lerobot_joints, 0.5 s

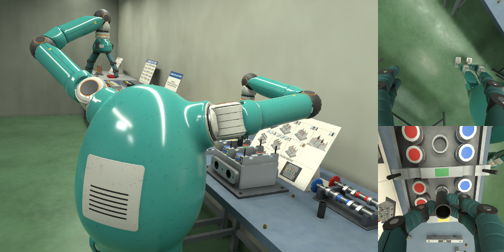R joints 89 66 -63 103 100 -95 -78, 452 -206 1041, -1 4 -100, -71 70 3, 15, tips 0 -16 145, 12 16 146, -12 16 146. L joints 147 100 -106 95 -62 115 -65, 337 429 1256, 0 0 -100, 0 -100 0, 126, tips 0 75 145, 12 -74 147, -12 -74 147. Torso joints 482. Base. Camera -881 -451 1400, 91 33 -24, 36 -93 7
{"right_j1.pos": 89.3, "right_j2.pos": 66.0, "right_j3.pos": -63.4, "right_j4.pos": 103.0, "right_j5.pos": 100.2, "right_j6.pos": -94.9, "right_j7.pos": -77.9, "right_grip.pos": 12, "right_thumb_x.pos": 0.0, "right_thumb_y.pos": -16.0, "right_thumb_z.pos": 145.1, "right_index_x.pos": 11.5, "right_index_y.pos": 16.4, "right_index_z.pos": 146.4, "right_middle_x.pos": -11.5, "right_middle_y.pos": 16.4, "right_middle_z.pos": 146.4, "left_j1.pos": 146.9, "left_j2.pos": 99.7, "left_j3.pos": -106.2, "left_j4.pos": 94.6, "left_j5.pos": -62.2, "left_j6.pos": 115.5, "left_j7.pos": -64.8, "left_grip.pos": 100, "left_thumb_x.pos": 0.0, "left_thumb_y.pos": 75.1, "left_thumb_z.pos": 145.4, "left_index_x.pos": 11.5, "left_index_y.pos": -74.1, "left_index_z.pos": 146.5, "left_middle_x.pos": -11.5, "left_middle_y.pos": -74.1, "left_middle_z.pos": 146.5, "t1.pos": 482.3, "forward.pos": 0.0, "left.pos": 0.0, "turn_left.pos": 0.0}

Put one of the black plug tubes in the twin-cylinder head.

{"right_j1.pos": 89.7, "right_j2.pos": 63.9, "right_j3.pos": -64.9, "right_j4.pos": 102.3, "right_j5.pos": 99.1, "right_j6.pos": -96.4, "right_j7.pos": -76.4, "right_grip.pos": 0, "right_thumb_x.pos": 0.0, "right_thumb_y.pos": -10.7, "right_thumb_z.pos": 143.0, "right_index_x.pos": 11.5, "right_index_y.pos": 12.1, "right_index_z.pos": 145.0, "right_middle_x.pos": -11.5, "right_middle_y.pos": 11.2, "right_middle_z.pos": 144.8, "left_j1.pos": 146.8, "left_j2.pos": 99.7, "left_j3.pos": -106.2, "left_j4.pos": 94.6, "left_j5.pos": -62.2, "left_j6.pos": 115.4, "left_j7.pos": -64.8, "left_grip.pos": 100, "left_thumb_x.pos": 0.0, "left_thumb_y.pos": 75.1, "left_thumb_z.pos": 145.4, "left_index_x.pos": 11.5, "left_index_y.pos": -74.1, "left_index_z.pos": 146.5, "left_middle_x.pos": -11.5, "left_middle_y.pos": -74.1, "left_middle_z.pos": 146.5, "t1.pos": 482.3, "forward.pos": 0.1, "left.pos": 0.0, "turn_left.pos": 0.0}
